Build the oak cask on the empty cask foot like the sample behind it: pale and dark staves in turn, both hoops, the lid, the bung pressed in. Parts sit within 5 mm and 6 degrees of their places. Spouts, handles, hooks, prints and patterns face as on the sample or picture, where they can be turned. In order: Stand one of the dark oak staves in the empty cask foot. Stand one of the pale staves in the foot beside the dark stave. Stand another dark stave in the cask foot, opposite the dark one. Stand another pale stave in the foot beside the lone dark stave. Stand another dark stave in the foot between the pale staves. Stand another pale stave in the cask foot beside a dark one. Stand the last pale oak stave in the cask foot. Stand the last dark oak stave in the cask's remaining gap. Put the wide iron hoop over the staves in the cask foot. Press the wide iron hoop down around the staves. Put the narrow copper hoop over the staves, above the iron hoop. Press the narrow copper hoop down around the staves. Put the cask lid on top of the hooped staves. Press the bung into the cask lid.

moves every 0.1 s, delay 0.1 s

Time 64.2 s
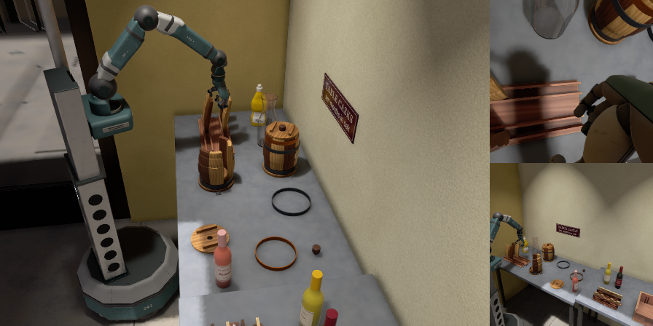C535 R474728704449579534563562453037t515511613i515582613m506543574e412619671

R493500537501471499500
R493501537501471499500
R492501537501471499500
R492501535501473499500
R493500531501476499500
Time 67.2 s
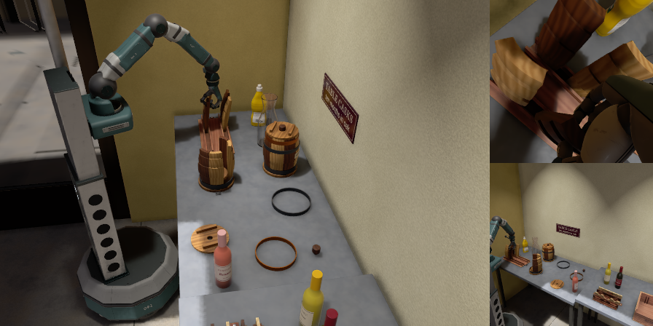C535 R462750730440580490579560513013t517524607i518561607m506543573e416632690

Rt501505498i501496498m500500497
Rt501506499i501495499m500500497
Rt500503499i500499500m500500497
R500496500t500502499m500500497
R500490500m500500497
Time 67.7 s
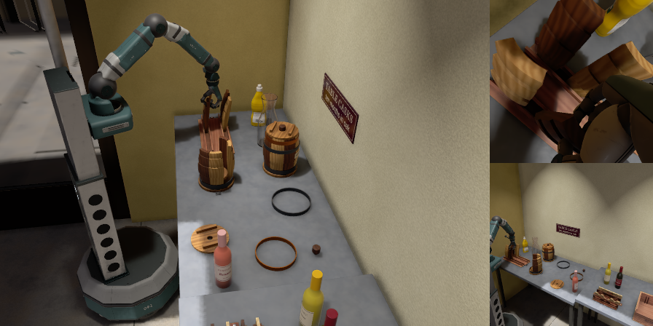C535 R462750730440580490579560513010t517527607i519561607m506545571e416632690

R500481500i500497499
R500475499t499502498m500500497
R500473498500499500500t500503498i501496499
R501472495500497500500t500504498i501496498m500500497
R504468487500493501500
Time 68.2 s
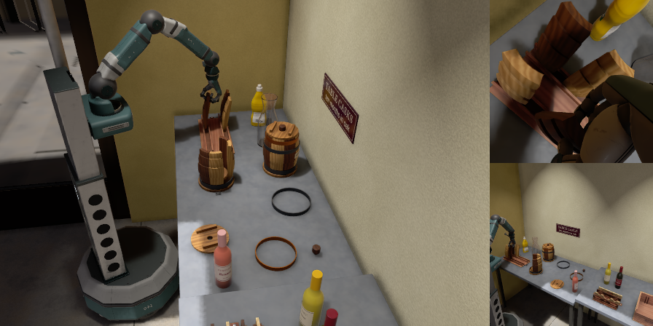C535 R462740730441580490579560513011t518527607i518561607m506545567e413627688

R507463476499489501500m500500498
R510460465499483502500m500500498
R512460456499479502500t499503497
R514462452500476502500
R514463450500475502500
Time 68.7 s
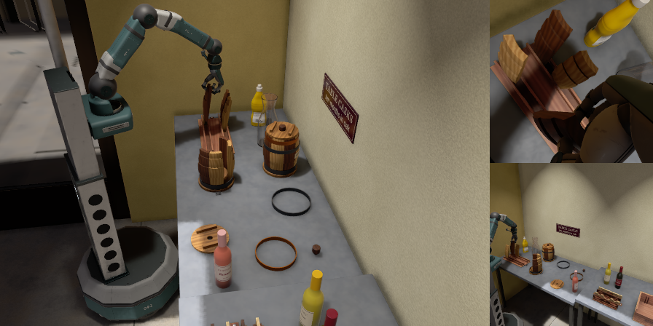C535 R466721715443579475572562531010t518528607i518561607m506546564e408619678

R513464450500475502500
R513465449501475502500
R513465449501474502500
R513465449501474502500
R513465449501474502500
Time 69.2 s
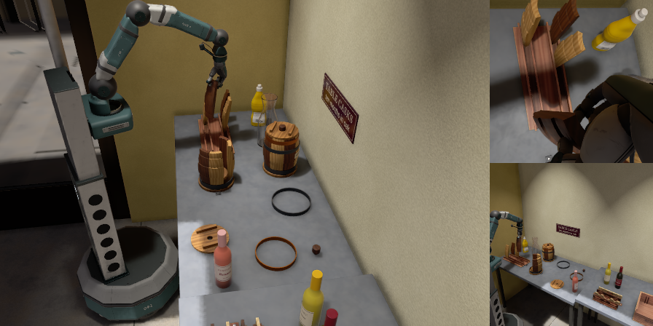C535 R473703688458578453550563560010t518528607i518561606m506546564e405613666

R513465449501474502500
R514465448502475502500
R514466448502475502500
R514467447502475502500
R514468447502475502500
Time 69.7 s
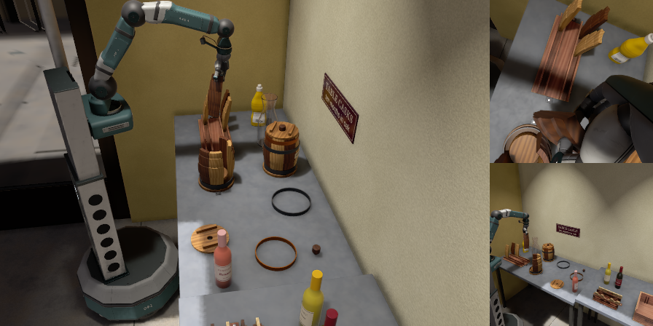C535 R481684660481578441516562577010t518528607i518561606m506546564e403611657

R515471446503474502500
R515475446503473502500
R515483448503472501500
R514492453504471501500
R513507460504471501500
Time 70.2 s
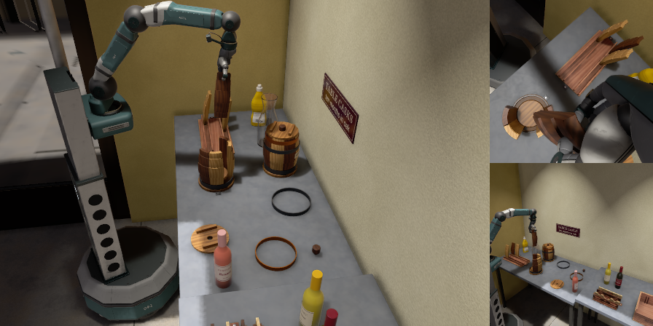C535 R490671631507581442476558578010t518528607i518561606m506546564e408614648

R512522467504472501500
R510541476503474501500
R507554484503476500500
R504562490503480500500
R502563494502484500500
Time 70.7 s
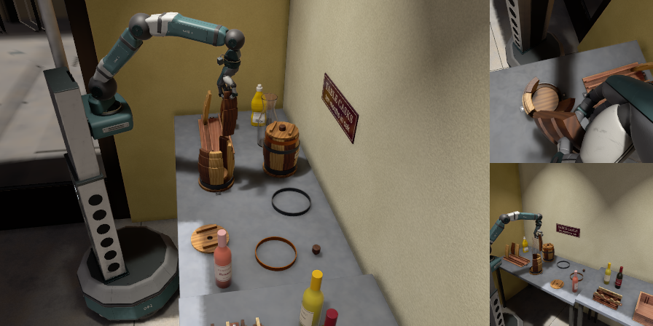C535 R496686616531585457440552561010t518528607i518561606m506546564e413618641

R500564496502487500500
R500563498502488500500
R499559499501490500500
R499554499501492500500t498503497m500499499
R499549499501494500500
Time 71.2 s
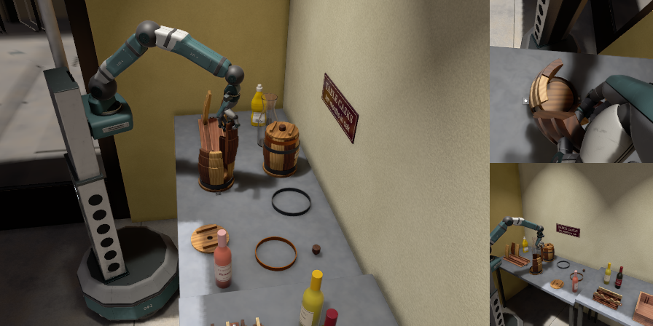C535 R497719614539587469427550546010t518528607i518561606m506546564e420625638

R499543500501495500500
R499526500
R499509500500499499500
R499499500
hold
